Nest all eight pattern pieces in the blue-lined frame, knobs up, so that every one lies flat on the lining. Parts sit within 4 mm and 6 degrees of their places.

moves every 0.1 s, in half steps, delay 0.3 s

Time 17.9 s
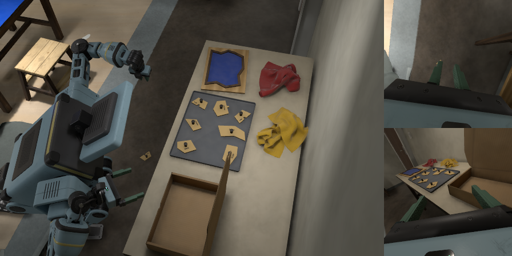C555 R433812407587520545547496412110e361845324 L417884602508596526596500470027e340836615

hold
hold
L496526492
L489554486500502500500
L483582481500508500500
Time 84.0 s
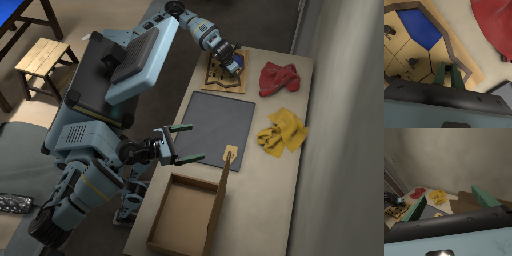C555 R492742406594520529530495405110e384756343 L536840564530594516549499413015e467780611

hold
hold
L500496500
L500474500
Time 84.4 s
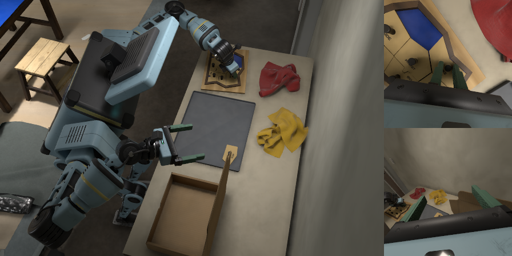C555 R492742406594520528530495405110e384756343 L536840564530594516549499413027e467780611

L500450492500502500500
L496442460500516500500
L495448424500534500500
L496470406502552500500e527486475
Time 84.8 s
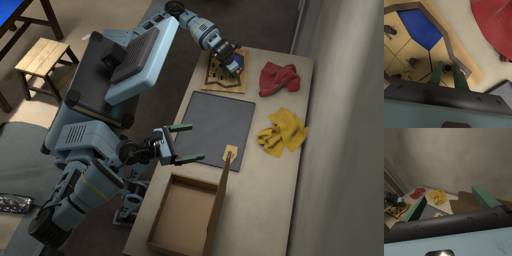C555 R492742406594520528530495405110e384756343 L536838564530594516549499413027e466779611

L495490400500564500500e525490475
L493500400500568500500e527494471
L493500400500568498500
L491502400500568498500
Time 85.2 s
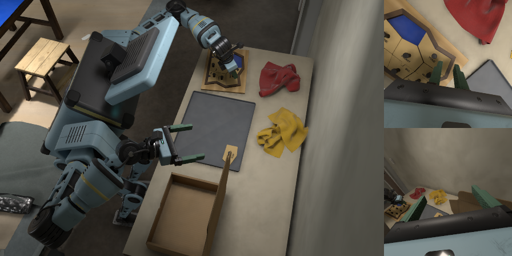C555 R492742406594520528530495405110e384756343 L535828550533594509526500404027e470775607

L491500400498568500500
L491500400498568500500
L490500402500568500500
L490500402500568500500e534498446
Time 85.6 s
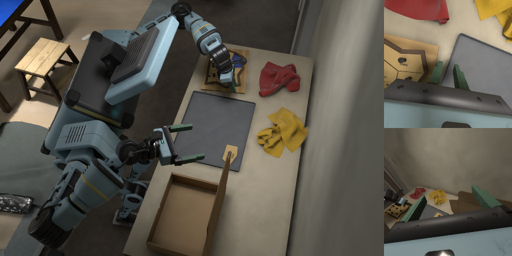C555 R492742406594520528530495405110e384755343 L534828528534594492475500403027e477775600

L488500402498568500500e532498445
L488498402498568498500
L488498404498568498500
L486502405500570500500
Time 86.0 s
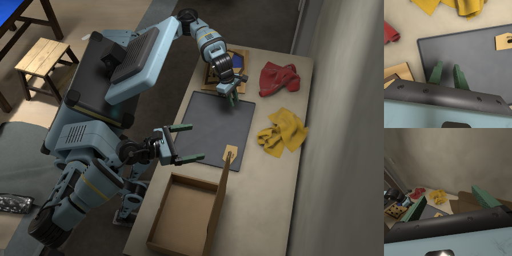C555 R492742406594521528530495405110e384756343 L531828506525594476431500428027e484776589

L486500405500570500500
L486500407498568500500
L486504409498566498500
L486512407498560498500
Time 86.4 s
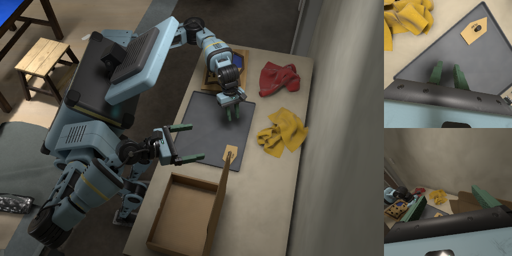C555 R492742406594520528530495405110e384755343 L528828485509594466404499472027e491778574

L486522409500550500500
L487528429500532500500
L492528454500516498500
L497520480
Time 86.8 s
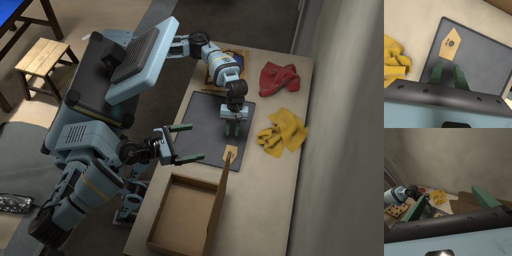C555 R492742406594520528530495405110e384755343 L525829465492593465402499521027e495781553

hold
hold
hold
L500518494500500500497
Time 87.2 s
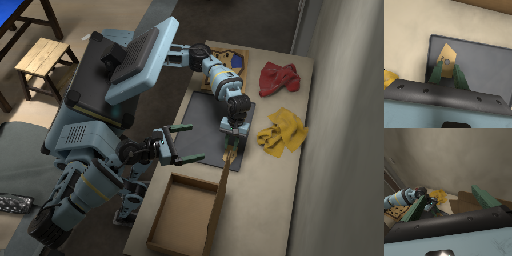C555 R492742406594520528530495405110e384755343 L523834453486593467407499536027e495784540

L499536488500500500496
L497540486500500500497
L498530490
L498516496500500500497
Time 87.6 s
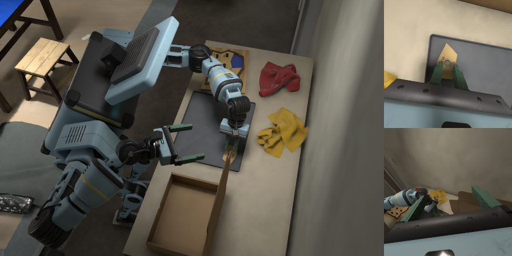C555 R492742406594520528530495405110e384756343 L523837453487593467407500536023e495784540

hold
L500500500500500500497
hold
L500500500500500500497
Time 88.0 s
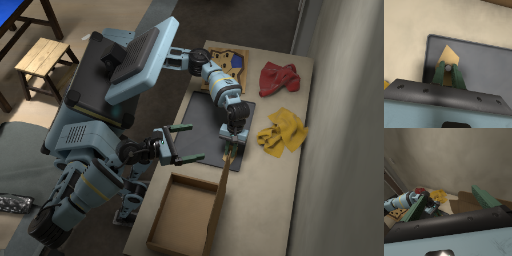C555 R492742406594520528530495405110e384756343 L522842451487593467407499536018e494788538

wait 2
L500496500
L500474500
L500446504500496500500e503464512
L503426526500486500500
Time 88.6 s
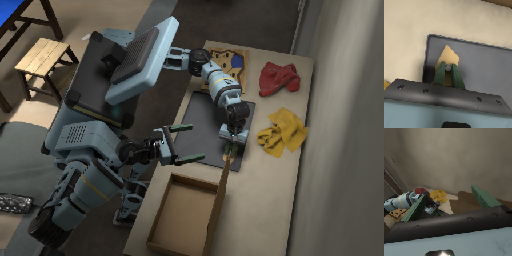C555 R492742406594520528530495405110e384756343 L522842451487593467407499536015e494788538

L508422554500472500500
L516448577500452500500
L518480589500438500500
L518498591500434502500
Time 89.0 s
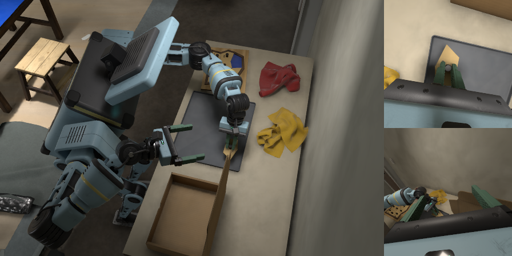C555 R492742406594520529530495405110e384756343 L523830455489593466404500529015e495782541

L518500587500432502500
L520500585500432500500
L518500587500432500500
L516500587500432500500
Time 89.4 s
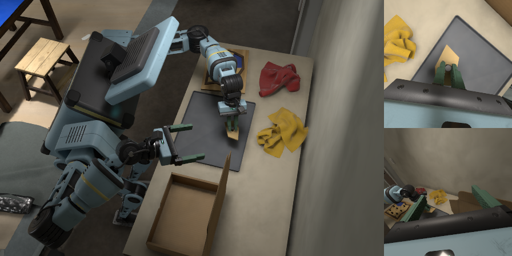C555 R492742406594520529530495405110e384756343 L527825474505593465401500484015e494777562

L516500587500432500500
L516500589500432502500
L516500589500432502500e476488547
L516502589500432500500e476488543
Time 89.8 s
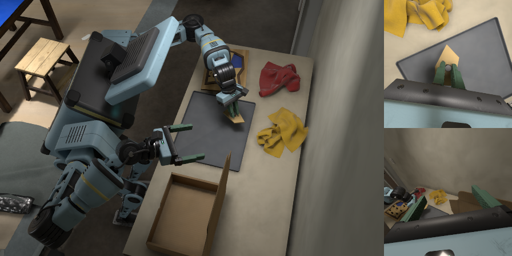C555 R492742406594520529530495405110e384756343 L531825493523593472422500437015e489774578

L514500589502432500500
L512500590502432502500
L512500590500432500500
L512502592500432500500
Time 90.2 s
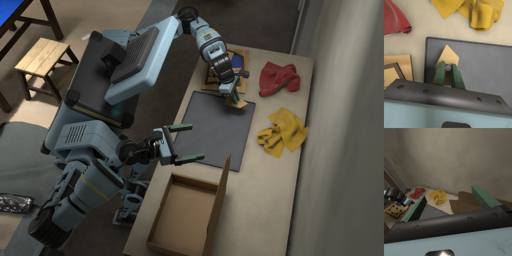C555 R492742406594520529530495405110e384755343 L534825512534593486463499407015e484772589

L510500592500432500500
L508500590500432500500e483494523
L508500590500432500500
L508500590500432502500
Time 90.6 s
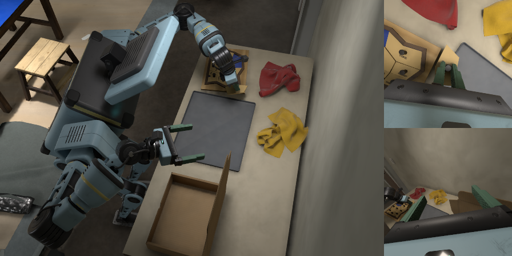C555 R492742406594520529530495405110e384756343 L537825532536593504514499401015e479772596

L508500588500434502500
L506500588500434500500
L506500588500432500500
L506504588502432500500e492498508
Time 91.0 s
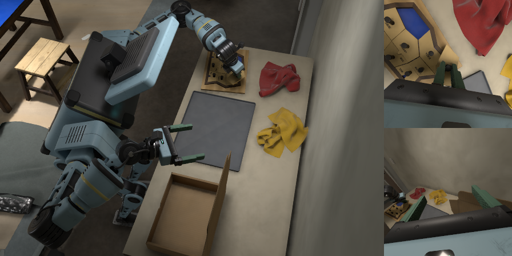C555 R492742406594520529530495405110e384756343 L539825552528593521561499421015e476772601

L506508590502434500500
L508516594500444500500
L508526594500456500500
L507530576500472500500
